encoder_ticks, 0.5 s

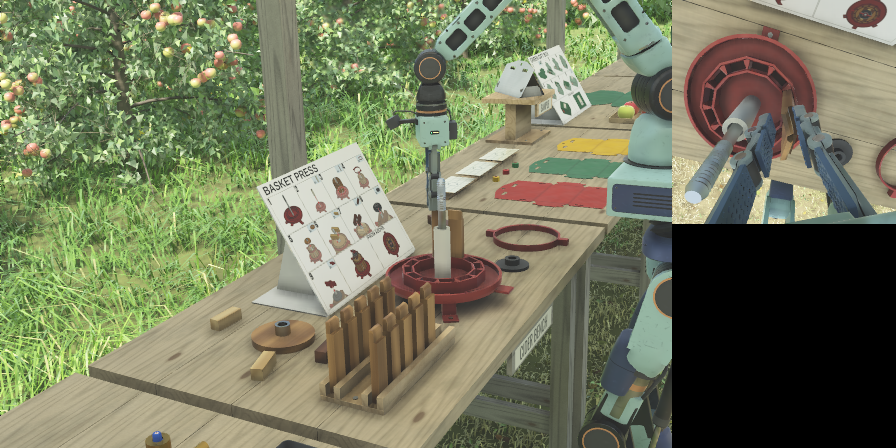R joints -34 29 -7 106 6 45 -8, 445 227 996, -1 1 -100, 52 -85 -2, 24. Torso joints 425. Base. Camera -280 1793 1509, 50 -81 -31, -86 -51 -6
1662,2376,1966,3259,2118,2561,1956,24,425,0,0,2048

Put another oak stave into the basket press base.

1629,2504,2039,3008,2063,2680,1833,24,425,0,0,2048
